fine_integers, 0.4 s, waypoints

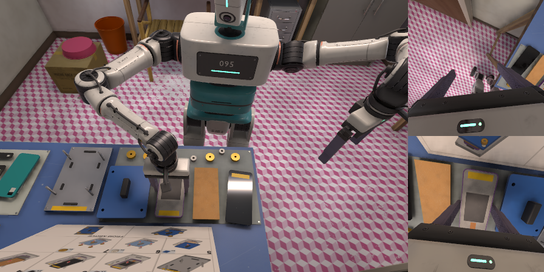R 496 -145 25, 0 0 -100, 8 -100 0, 91. L 398 354 216, 0 0 -100, 58 -82 0, 128. Base. Camera 797 -23 743, -60 -4 -80, -10 99 3
49564,-14520,2510,31388,1275,-18,9081,39847,35377,21627,-29926,-9554,57,12800,0,0,0

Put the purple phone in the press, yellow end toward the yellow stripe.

49496,-16263,6902,31389,1266,-12,8800,39842,35379,21623,-29927,-9555,59,12800,3,1,0
